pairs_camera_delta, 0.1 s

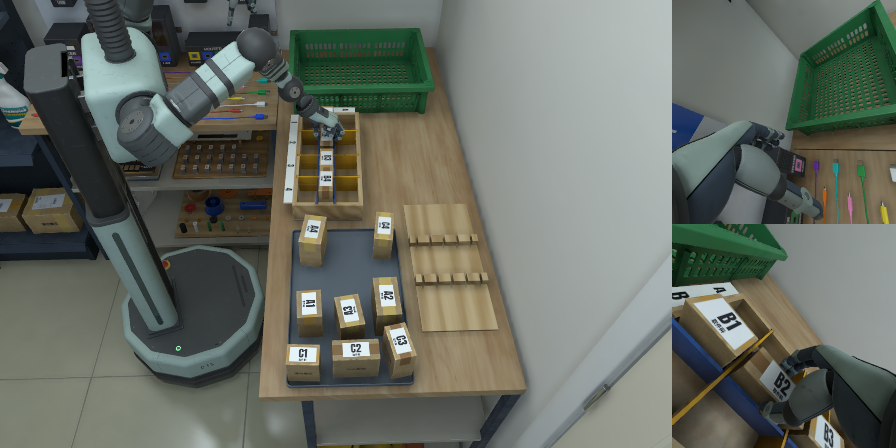R -26 -259 1537, -1 64 77, 100 1 1, 40, tips 12 13 104, 20 65 105, 5 66 105, -9 35 47. L -292 -644 1608, 1 64 77, -67 57 -47, 81, tips 13 10 103, 18 -89 104, 3 -89 105, -11 -90 102. Base. Camera 1098, 0 -64 -77

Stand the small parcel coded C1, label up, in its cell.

R: position x=+0 y=+0 z=+0 grip=+1 thumb thumb_x=+0 thumb_y=-1 thumb_z=+0 index index_x=+0 index_y=+1 index_z=+0 middle middle_x=+0 middle_y=+1 middle_z=+0 ring ring_x=+0 ring_y=-1 ring_z=+4 | L: position x=+0 y=+0 z=+0 rotation rx=+0.1 ry=+0.0 rz=+0.0 | base forward=+0 left=+0 turn_left=+0.0
